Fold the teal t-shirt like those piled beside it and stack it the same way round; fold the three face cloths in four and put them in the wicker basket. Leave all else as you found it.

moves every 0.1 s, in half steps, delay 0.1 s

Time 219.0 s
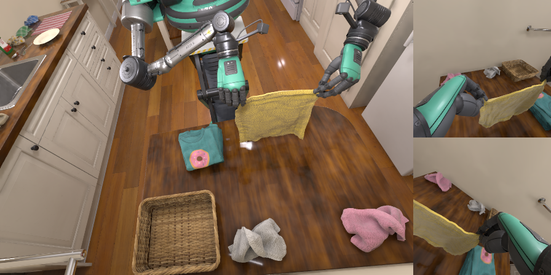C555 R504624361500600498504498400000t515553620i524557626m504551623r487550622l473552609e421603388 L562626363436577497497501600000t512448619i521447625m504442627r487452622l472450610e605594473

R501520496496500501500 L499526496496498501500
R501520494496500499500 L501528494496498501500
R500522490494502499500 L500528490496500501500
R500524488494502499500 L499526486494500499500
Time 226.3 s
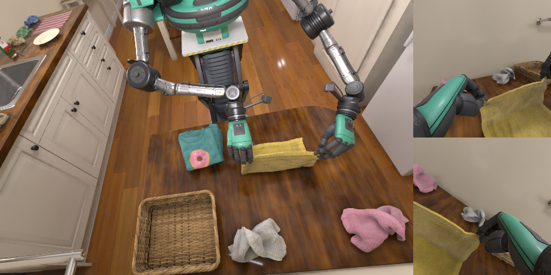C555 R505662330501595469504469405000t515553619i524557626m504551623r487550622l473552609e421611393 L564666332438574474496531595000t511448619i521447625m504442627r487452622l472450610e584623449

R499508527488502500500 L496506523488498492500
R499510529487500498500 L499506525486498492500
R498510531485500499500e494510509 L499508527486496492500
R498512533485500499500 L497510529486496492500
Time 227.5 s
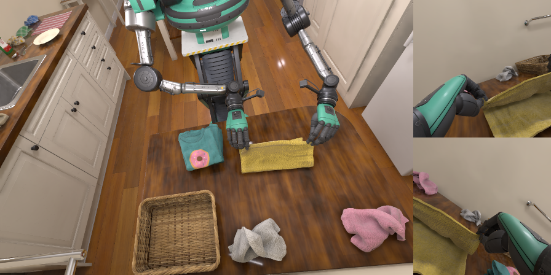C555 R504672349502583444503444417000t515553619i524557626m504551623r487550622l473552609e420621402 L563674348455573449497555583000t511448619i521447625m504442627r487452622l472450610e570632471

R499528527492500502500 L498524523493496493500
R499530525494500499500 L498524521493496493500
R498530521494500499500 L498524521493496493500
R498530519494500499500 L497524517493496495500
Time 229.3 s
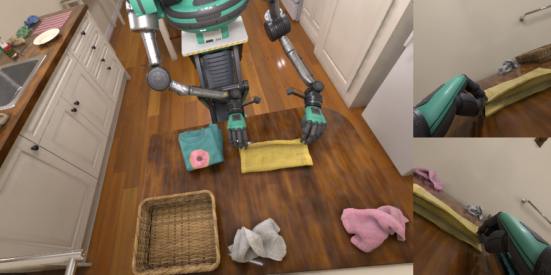C555 R503690359503576436503435424000t515553619i524557626m504551623r487550622l473552609e426628411 L562689358465571439497564577000t511448619i521447625m504441628r487452622l472450610e554637476

R498498500t504518489i496480491m501495498 Lt507481489i499516492m500514492r500499500l500499500
Rt503505497i496488495m501499500r500503500l499503500 L500498500t505494498i500508496m500509495r500496500l500496500
R498496500t501488503i497498498m500506501r500508500l500505500e501496494 L502496502t504512504i500497500m500502497r500492500l500491500
Rt500483505i496501499m500505502 L502496502t504516506i500496501m501502498r500492500
R498496500t501476506i498506500m500509502r500508500l500507500 L502496502t505524506i499491501m501498497r500492499l500492500
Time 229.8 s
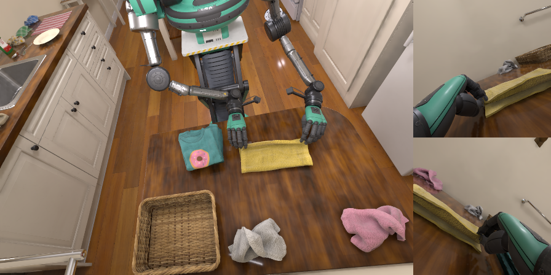C555 R503689360503576436503435424000t514552619i523556625m504553623r487554622l472555609e425628410 L562688358465571439497564577000t511449619i521446625m503440627r487447622l472444610e554637476

Rt502476506i497503499m500506502r500504500l500506500 Lt506520505i499494501m501500498r500496500l500496500
R498496502t502481502i497507499m500508500r500507500l500507500 L501498504t503514501i500492499m500494499r500492500l500493500
R499496504t500497500i497503499m500504500r500503500 L501498506t500501500i500498500m500498501r500497500l500497500
R497496505t499499499i498507499m500508500r500506500l500507500 L501496506t498501500i500495500m500495501r500493500l500494500
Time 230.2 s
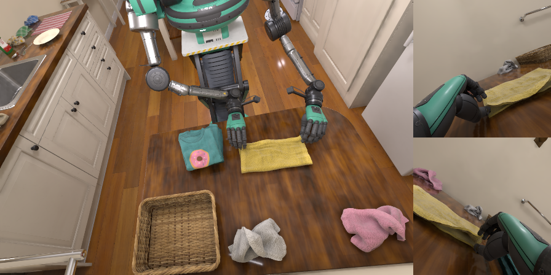C555 R502689360503576436503435424022t516525625i520563625m504561625r487562622l473562609e425627410 L563688358465571439497564577020t517472625i521438625m504438625r487439622l472437610e554637477

R497498507i499505500m500508501r500504500l500506500 L502496508t498499499i500498500r500496500
R498498509t500499500i499506500m501509501r500505500l500506500 L504496509t499503500i500496500m500495500r500494500l500494500
R498496511t500498500i500504500m501507500r500504500 L504498511t500500499i500499500m500499500r500499500l500499500
R498496513502502500500m501505500l500502500 L504498511t500503500i500498500m500497500r500498500l500497500
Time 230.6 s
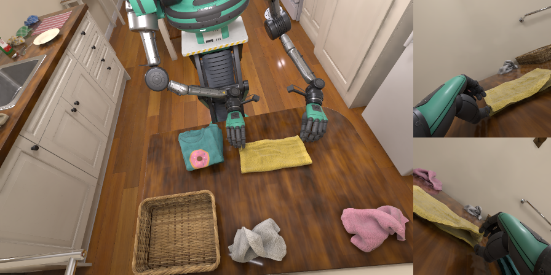C555 R502688361503576436503435424029t515526624i520572625m504569625r487567622l472569609e424627410 L563687360465571439497564577024t515473625i521434625m504434626r487433621l472431610e554636478

R497498515l500502500 L505498513502500500500i500498500
R497498517502500500500t500499500i500498500m501502501l500501500 L505496517r500498500
R495498517502500502500t500502500i500501500m500503500 L508496519504498499500
R496496519502500502500t501507499i500498500m500499500l500499500 L508496521
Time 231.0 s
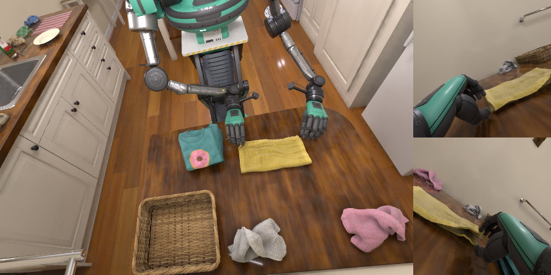C555 R501688365502577437502437423033t515525624i520574625m504572625r487569622l472571609e423628411 L564687363465572440497563577028t515475624i521432625m504432626r487431622l472429610e555635481

R496496521502500500500t500498500i500496500m500498500r500501500l500501500 L506498521502498498500
R498496519504500499500t500502499i500498500m500499500r500499500l500499500 L506498519502498498500
R499496516t500494500i500497500m500499500r500501500l500502500 L505496517504498497500
R498492513504500501500i500497500r500501500 L507492513506498497500
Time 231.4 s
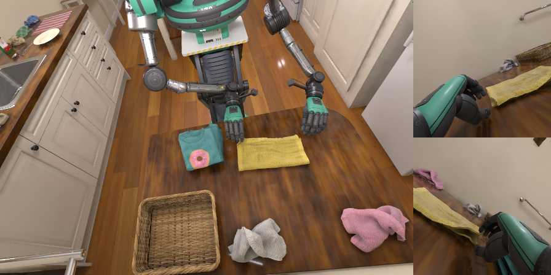C555 R501687369502579438502438421029t515527624i521572625m504571625r487569622l472571609e421628412 L566686367467574441497562578028t515475624i521432625m504432626r487431621l472429610e555634485

R500490510506500501500t500496501m500500501r500502500 L506492511507498497500
R500486508506500501500e492492491 L506486511507498497500
R500482508506500501500 L504484511507496495500
R500478508506500501500 L506480509507496495500e533478524
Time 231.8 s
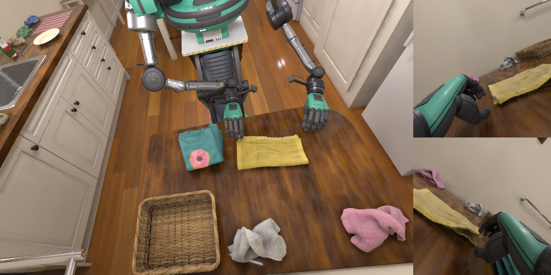C555 R500685371502581442503441419032t515523624i521570625m504570626r487571622l472573609e420628412 L568684370471577444497558581028t515475624i521432625m504432626r487431621l472429610e558631489

R502476510508500498500l500501500 L506478509507496495500e539474523
R502474508508500498500m501501500 L505474507507498495500e545470520
R501474504506500501500i500500501 L503474506506498497500e544468516
R500484502504500501500 L503484504e530480508
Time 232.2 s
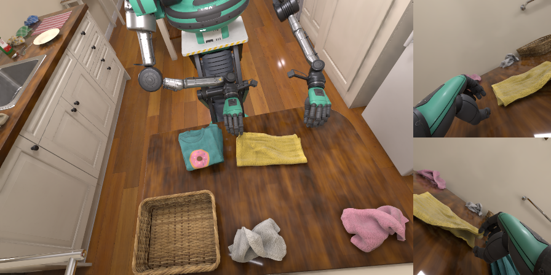C555 R501680373502584446503446416032t515523625i521570625m504571626r487571622l472573609e418627410 L569679372475581447497554584028t515475624i521432625m504432626r487431621l472429610e566626494

L500494502e511492504
R500498500i500500499 Le500500500
hold
hold
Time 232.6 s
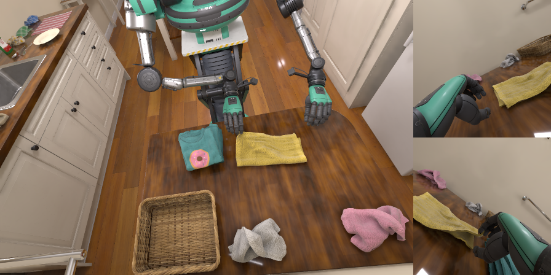C555 R501678373502585447503447415033t515523625i521570626m505571626r487571622l472574609e417626410 L569678372475582448497553585028t515475624i521432625m504432626r487431621l472429610e570623495

Rm499500500
Ri500501500
hold
Rm500500499
hold
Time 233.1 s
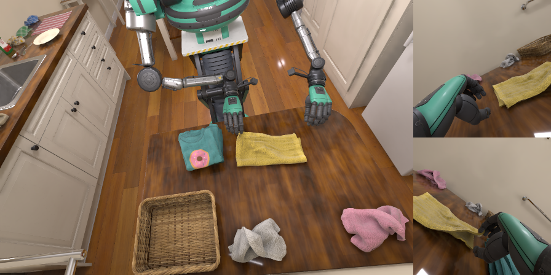C555 R501678373502585447503447415033t515523625i521571625m504571626r487571622l472574609e417626410 L569678372475582448497553585028t515475624i521432625m504432626r487431621l472429610e569623495

hold
Rm500500501
hold
hold
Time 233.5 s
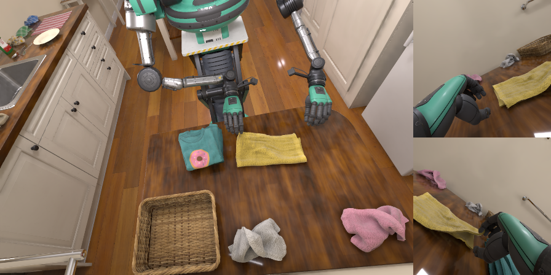C555 R501678373502585447503447415033t515523625i521571625m504571625r487571622l472574609e417626410 L569678372475582448497553585028t515475624i521432625m504432626r487431621l472429610e569623495

Ri499499500
Rt500501500i499500500m500499500r500499500l500498500 L498500500
R500500500i500498500 L491500504502500498500
Rt500503500i500497500m500497500r500497500l500497500 L481500508499502496500
Rt500504499i500498500m500498499r500495500l500495500 L475502509499502494500
R500500498t501511498i500495499m500496499r500495500l500495500 L469504510499502494500
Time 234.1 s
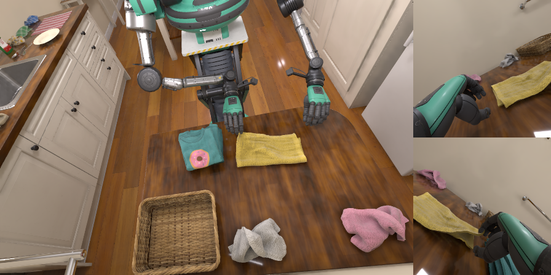C555 R501678373502585447503447415031t515524625i521570625m504570626r487570622l472572609e417626410 L567678373476582448498553585028t515475624i521432625m504432626r487431621l472429610e569623496

R501498496t500503500i500496500m500496500r500497500l500497500 L466504513498504492500
R501498494500498500500t500507498i500496499m501497499r500497500l500497500 L464504513497504493500
R501498494t499498501i500499500m500499500r500497500l500497500 L464506513498504492500
R500498492t499501501i500496500m500495500r500495500l500494500 L461508511498504492500
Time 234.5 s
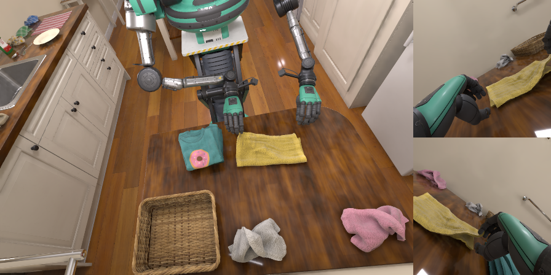C555 R501678372502585447503447415020t516531624i521566625m504565625r487565622l472567609e417626410 L560679375480582447503554584028t515475624i521432625m504432626r487431621l472429610e565623499

R502498489i500498501m500497501r500496500 L461508510498504492500
R502498489t500503500i500497500m500496500r500494500l501494500 L461508510497504493500
R502498487498498500500t500505500i500496500m500495500r500495500 L463508507497506493500
R502496487t500505500i500495500m500495500r500494500l500494500 L464508503498506492500
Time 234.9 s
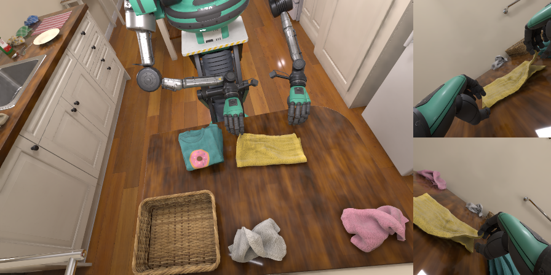C555 R501678370502585447504447415016t515532625i521563625m504562625r487560622l472561609e417626409 L552681378483583446508555583028t515475624i521432625m504432626r487431621l472429610e560624501

R501496485502498500500t500504500m500495500r500494500l500494500 L467508500499506494500
R503494483504496499500t500505500i500495500m500495500r500494500l500494500 L470510502497506496500
R504492481504494501500t500505500i500495500m500494500r500494500l500494500 L472510501497506496500
R504488479504494501500t500505500i500495500m500494500r500495500l500495500 L474510501499506496500
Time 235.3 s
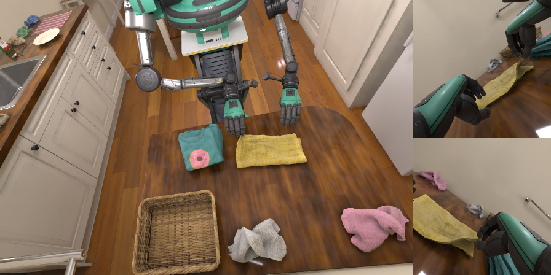C555 R502677367504585448505448415005t515537624i521557625m504556626r487552622l472554610e416625408 L545683378484583446514556581028t515475624i521432625m504432626r487431621l472429610e555626501

R506486477504494501500t500505500i500495500m500494500 L476510501499506496500
R508486476504494499500t500507499i500494499m500494499e497484482 L480510500497504496500
R508486476504494499500i500493498 L482508499497504496500e491504498
R506488478504496499500t500509498i499494498m501498499 L484508499e506502497
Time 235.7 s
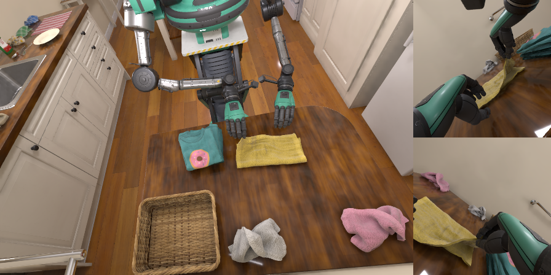C555 R503675363505587451509450414000t515540625i521554626m504550626r487547622l472549610e415622405 L540685378485582445519557580028t515475624i521432625m504432626r487431621l472429610e550627500

R504490481504496501500t502521491i498487495m501495497 L488506500500504498500e507500497
R505490485t504534482i498481491m501492495 L492504502e504500497
Rt505539478i498476489m501490495 L494502501e504500499
Rt506536479 L498502500
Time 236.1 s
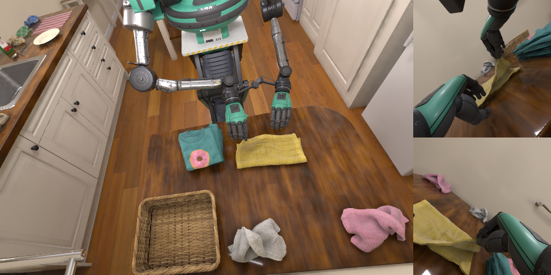C555 R504673358506588453512453413000t514544624i520554626m504546624r487547622l472549610e415620402 L538687378485582445522557579028t515475624i521432625m504432626r487431621l472429610e551627500

hold
hold
Rt506533481
hold
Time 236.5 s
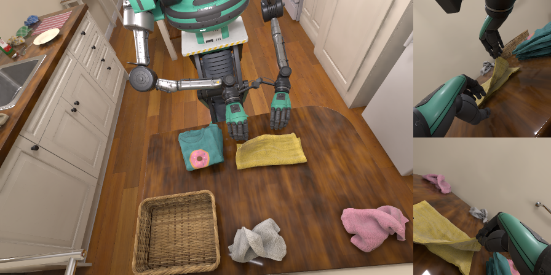C555 R505672358506588453512453413000t514550622i521552626m503545624r487547622l472549610e415620402 L537687378485582445522557579028t515475624i521432625m504432626r487431621l472429610e552627500

hold
hold
Rt501492503i499499500m501505501r500504500l500504500
hold
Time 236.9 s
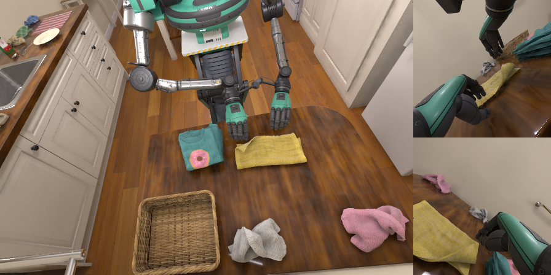C555 R505672358506588453512453413000t513552622i522552626m503545624r487547622l472549610e415620402 L537687378485582445522557579028t515475624i521432625m504432626r487431621l472429610e552627500

hold
Rt501496501i499494498
Rt501502498i499492497m500502500
Rt501501499i500493498m500502501
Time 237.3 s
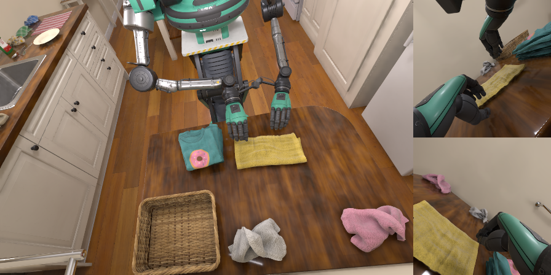C555 R505672358506588453512453413000t515548623i522555627m504547624r487551622l472553610e415620402 L537687378485582445522557579028t515475624i521432625m504432626r487431621l472429610e552627500

Rt501503498i500493498
Rt500502498i500495498m499503501
Rt499496500i499498499m499504502
Rt499495501i499499500
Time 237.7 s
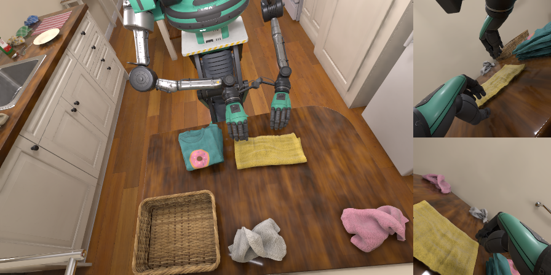C555 R505672358506588453512453413000t515548622i523552626m504546623r487551622l472553610e415620402 L537687378485582445522557579028t515475624i521432625m504432626r487431621l472429610e552627500

Rt499497500i500499500
hold
Rm499504502
R496502503502498500500t499496500i500501500m498506502l500501500
R494506509506496501500t498493501i501503501m498507503r500502500l500502500
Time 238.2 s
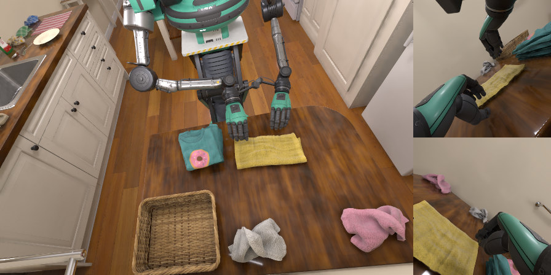C555 R505672358506588453512453413000t515547621i523553626m504546624r487551622l472553610e415620402 L537687378485582445522557579028t515475624i521432625m504432626r487431621l472429610e552627500

R490508514509496502500t498486501i500507500m498512502r500507500l500505500
R491508516509496502500t499492501i501509502m499506501r500503500l500503500
R489510516511494502500t500491501i500509500m500508500r500506500l499507500
R487512517511492502500t501496501i499504499m501504500l500505500
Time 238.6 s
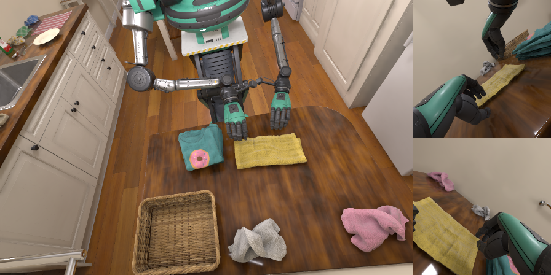C555 R503674361507590458515457411006t513536622i523558627m501557626r487556622l472557610e412619403 L537687378485582445522557579028t515475624i521432625m504432626r487431621l472429610e552627500

R487514519513492502500t501492501i499507499m500508500r500511501l500508500
R487516517513492504500t501498501i499501499m501502500r500504500l501504500
R489516516515492503500t501494501i499506500m501506500r500507499l501508500
R489516514515492503500t501499500i499500499m502501499r500501499l501503500
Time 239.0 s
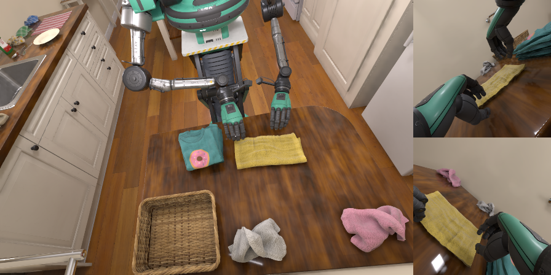C555 R500677365507594466521466408020t514529623i523565626m502563626r487564623l472564610e408619403 L537687378485582445522557579028t515475624i521432625m504432626r487431621l472429610e552627500

R488518512515492503500t501494500i499506499m501507499r500507500l500507500
R490518510515492503500t501499500i499500499m501501499r500501500l500501500
R491516506515492503500t501495501i499506500m500506500r500506500l500506500
R493516503513494504500t500494501i500506500m500506500r500506500l500507500e493490493
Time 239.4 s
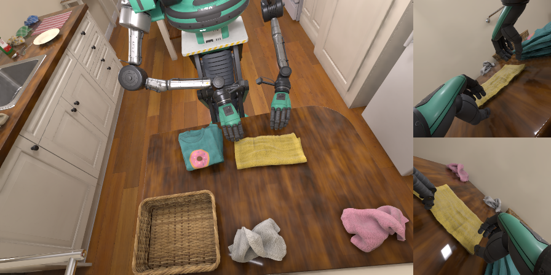C555 R498681368506597477527476407027t515525624i521568625m504568625r487568622l472570610e405617403 L537687378485582445522557579028t515475624i521432625m504432626r487431621l472429610e552627500

R492516502509496502500e497492493
R494518501507496503500
R494516501507496503500i500501500
R496514501504496501500
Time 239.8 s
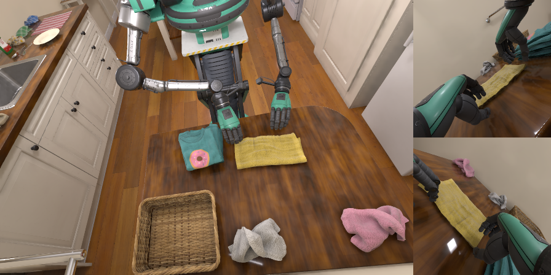C555 R496685369505599485531484406039t515520625i521574625m504574625r487574622l472577610e404616402 L537687378485582445522557579028t515475624i521432625m504432626r487431621l472429610e552627500

R496514501504498501500
R496514503504498501500
R498510500504498501500
R498508500504498501500
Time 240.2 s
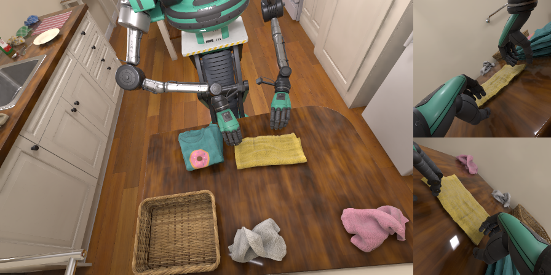C555 R496688370504599488533487407039t515520625i521574625m504574625r487574622l472577610e403616403 L537687378485582445522557579028t515475624i521432625m504432626r487431621l472429610e552627500

R500504498
hold
R500500500
hold
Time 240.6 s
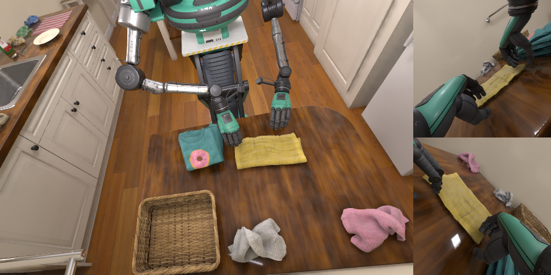C555 R495689370504599490534489407039t515520625i521574625m504574625r487574622l472577610e403616402 L537687378485582445522557579028t515475624i521432625m504432626r487431621l472429610e552627500

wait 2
R500500500
R500504500
R500508500
R500508500
R500508500
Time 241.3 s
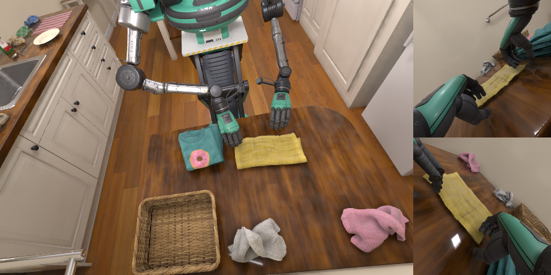C555 R495690370504599490534489407039t515520625i521574625m504574625r487574622l472577610e404616403 L537687378485582445522557579028t515475624i521432625m504432626r487431621l472429610e552627500

R500508500
R500510500
R500510500
R500508500
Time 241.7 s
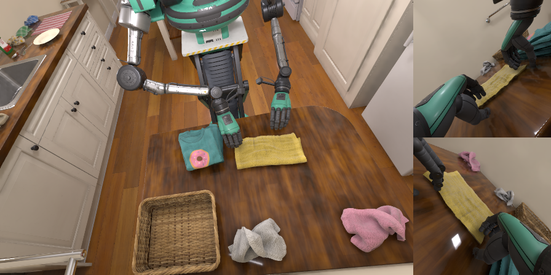C555 R495692370504599490534489407039t515520625i521574625m504574625r487574622l472577610e404617403 L537687378485582445522557579028t515475624i521432625m504432626r487431621l472429610e552627500

R498500500t501500500
hold
hold
R500500500
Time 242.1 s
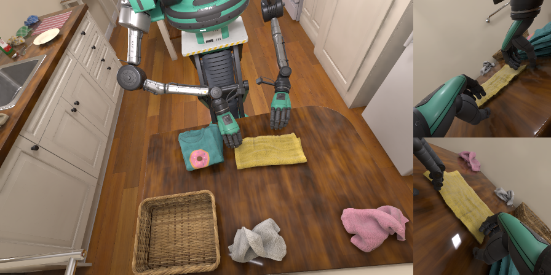C555 R495692370504599490534489407039t515520625i521574625m504574625r487574622l472577610e404617403 L537687378485582445522557579028t515475624i521432625m504432626r487431621l472429610e552627500

hold
hold
R500500498496500499500t500503499i500499500r500496500l500496500
R502500498491500498500t500508499i500497500m500498500r500495500l500494500
R501500496t501516497i500492499m501496499
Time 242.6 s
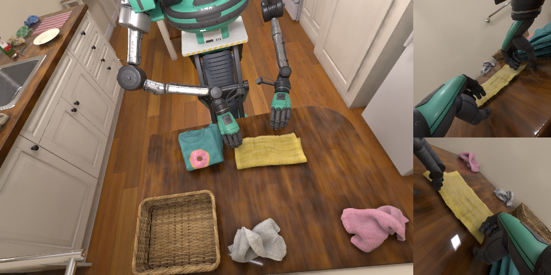C555 R495692369505599488534487407038t515521624i521573625m504574625r487572622l472575610e404617403 L537687378485582445522557579028t515475624i521432625m504432626r487431621l472429610e552627500

R501500496496500499500t502521495i499489498m501494499r500497500
R501500496496500499500t503526491i499485496m500492498r500497500l500497500
R502500498496500499500t502522491i499487496m500491498r500496500l500496500
R502498498496500499500t501512496i500491498r500495500l500495500
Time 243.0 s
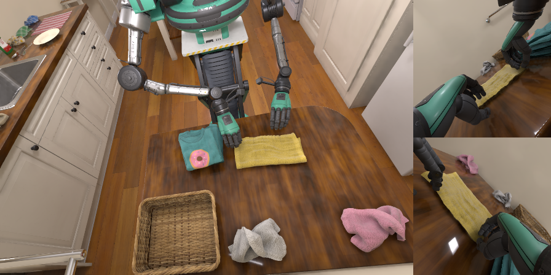C555 R496692368505599484534484407003t517545618i520560623m504566624r487568622l472570610e404618404 L537687378485582445522557579028t515475624i521432625m504432626r487431621l472429610e552627500

R501498496496500499500t500502501m500496500r500495500l500495500
R501500496495500497500t500500502m500498501r500495500l500495500
R501500496495500497500t498482507i501505502m500503502r500499500l500499500
R502500498494500499500t498485506r500498500l500498500
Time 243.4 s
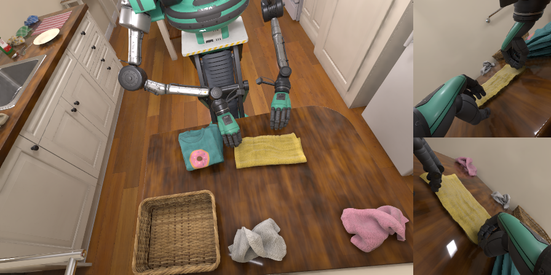C555 R496692368507598481534480408000t517548618i521558623m504561623r487562622l472564610e404618405 L537687378485582445522557579028t515475624i521432625m504432626r487431621l472429610e552627500

R502500498494500499500i500504502m500500501
R502500498493500497500t500498501m500500501r500497500l500497500
R500502498493500495500t501508498i500497499m500498500
R500502498493500497500t502515495i500492498m500497499
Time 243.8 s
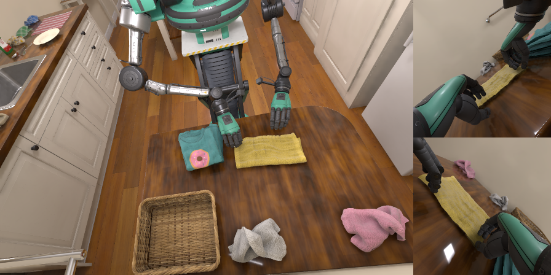C555 R496692367508597477533475409012t515536624i521563625m504563625r487560622l472562610e404619405 L537687378485582445522557579028t515475624i521432625m504432626r487431621l472429610e552627500

Rt501513496i500493498
Rt500506498i500496499r500499500l500499500
Rt499500500i500499500l500498500
Rt500497501i499500500r500498500
Rt500496502i500501501m500500501
Rt500495502i500502501m500501501
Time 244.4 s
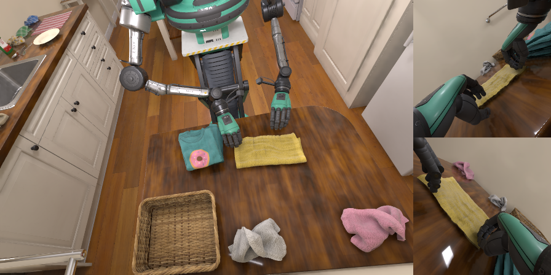C555 R496692367509596475533473410000t516545621i521558624m504560624r487558622l472559610e404620406 L537687378485582445522557579028t515475624i521432625m504432626r487431621l472429610e552627500

hold
R500496500t500497501i500501500 L502498502
R500494500502498502500t499495501i500501500r500502500l500502500 L506494501
R500490498t499492502i500502501r500504500l501504500 L509488502500502500500
R500488498502498502500t499492502r500505500 L511486504502504500500
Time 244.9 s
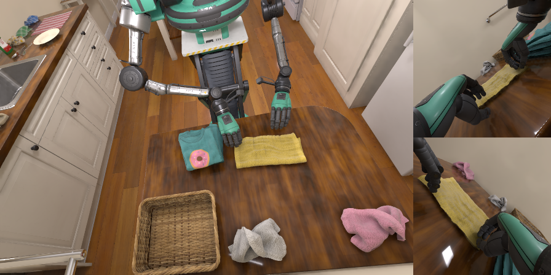C555 R496692367509596475534474410004t516541623i521559625m504561625r487557622l472559610e404619406 L538686379485582445522557579028t515475624i521432625m504432626r487431621l472429610e552627500

R500486500502498502500t500494501m500501500l500503500 L513486506
R500486500504498501500 L515484503502504500500
R500486500504498501500t500498500i500501499m500501500r500501500l500502500 L517484505
R500484500504496501500 L519482504500504500500
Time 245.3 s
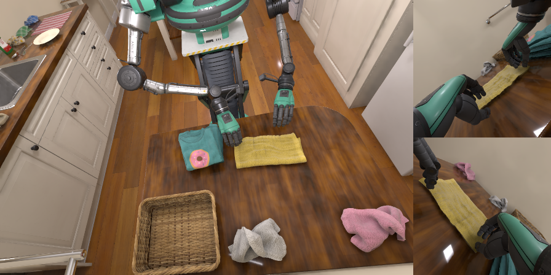C555 R496689367508597477535476410014t515533624i521561626m504561625r487562622l472563610e403618405 L541683379484583447524556579028t515475624i521432625m504432626r487431621l472429610e559625501

R502482500504490501500t500497500i500503500m500503500r500503500l500503500e491482485 L519482504502504500500
R504482497505482503500e490474480 L521482502502504500500
R507482493505476503500t500496500i500504500m500504500r500504500l500504500 L521484502502504500500
R513482491505474503500i500503500 L523486502502504500500
